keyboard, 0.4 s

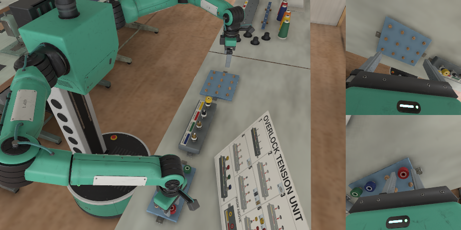R -20 804 387, 0 100 0, -58 0 -81, 39. L 251 679 1082, 0 100 0, -10 0 -99, 110. Base. Camera 848, -1 70 71, 100 2 0

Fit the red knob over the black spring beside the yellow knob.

R> f14
